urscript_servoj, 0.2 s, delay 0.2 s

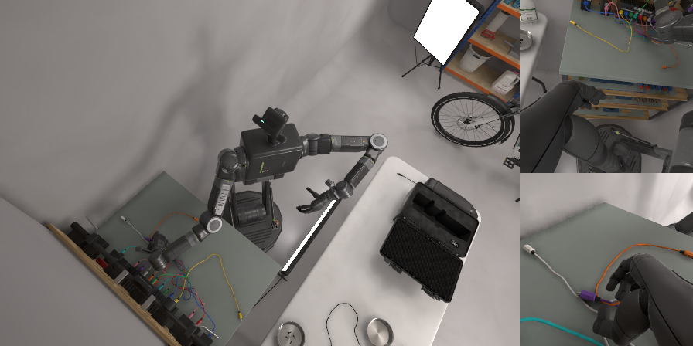R joints 47 22 72 53 -84 -104 150, 205 -677 41, -29 -44 -85, -84 55 1, 10, tips 17 29 106, 17 65 108, 6 44 74, -10 40 66, -21 39 60. L joints -54 108 47 133 132 -45 16, 237 134 258, -63 -41 -66, -71 65 27, 96, tips 15 12 123, 21 -106 124, 4 -106 125, -13 -107 122, -28 -104 102. Torso joints 395. Base. Camera 755 -456 1720, -43 24 -87, 28 95 13
servoj([0.8195, 0.3777, 1.2545, 0.9265, -1.4608, -1.8225, 2.6170]) # right
rq_move(227) # right
set_thumb([0.017, 0.029, 0.106]) # right
set_index([0.017, 0.065, 0.108]) # right
set_middle([0.006, 0.044, 0.074]) # right
set_ring([-0.010, 0.040, 0.066]) # right
set_little([-0.021, 0.039, 0.060]) # right
servoj([-0.9440, 1.8919, 0.8215, 2.3267, 2.3053, -0.7784, 0.2730]) # left
rq_move(0) # left
set_thumb([0.015, 0.012, 0.123]) # left
set_index([0.021, -0.106, 0.124]) # left
set_middle([0.004, -0.106, 0.125]) # left
set_ring([-0.013, -0.107, 0.122]) # left
set_little([-0.028, -0.104, 0.102]) # left
set_torso([0.395])
set_base([0.000, 0.000, 0.0000])

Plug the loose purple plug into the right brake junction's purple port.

servoj([0.7987, 0.3984, 1.2710, 0.9076, -1.4458, -1.8003, 2.6185]) # right
rq_move(236) # right
set_thumb([0.018, 0.031, 0.105]) # right
set_index([0.018, 0.062, 0.107]) # right
set_base([0.000, 0.000, -0.0001])
